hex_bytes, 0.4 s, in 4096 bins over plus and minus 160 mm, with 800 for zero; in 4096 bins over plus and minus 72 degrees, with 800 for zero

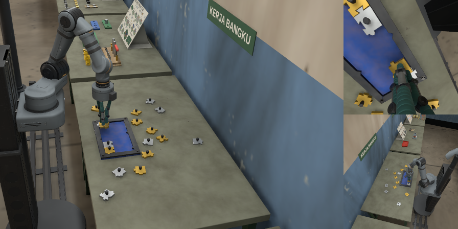R -268 1018 1585, -1 100 0, -89 0 -45, 12. Base. Camera 1074, 3 52 86, 100 -6 0

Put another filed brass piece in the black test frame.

7F37F2910800800800FFE800800800
